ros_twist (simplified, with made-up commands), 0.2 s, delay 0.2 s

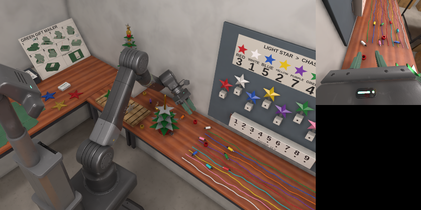R 627 -178 96, -13 -78 -62, -98 0 21, 40. Base. Camera -365 -581 1112, 62 39 -68, 53 -85 0

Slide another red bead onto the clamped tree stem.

twist: {linear: {x: 0.006, y: -0.026, z: -0.079}, angular: {x: 0.07, y: -0.24, z: -0.20}}
gripper: {position: 0.040}
cmd_vel: {linear: {x: 0.000, y: 0.000}, angular: {z: 0.00}}
